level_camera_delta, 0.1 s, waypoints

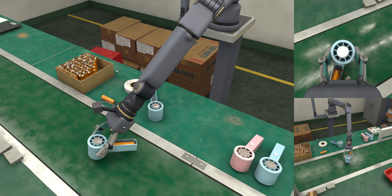R -165 562 480, -65 70 -30, -46 -5 88, 57. Camera 622, -1 62 78, 100 2 0

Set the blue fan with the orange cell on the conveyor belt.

R499502501500500500487
